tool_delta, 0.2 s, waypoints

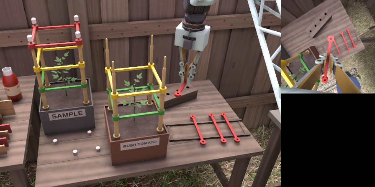R 211 674 1061, 0 100 2, 90 1 -44, 10. Base. Camera 1000, 1 58 81, 100 -1 0

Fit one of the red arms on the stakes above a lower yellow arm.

R477480403499498529490 B500500500
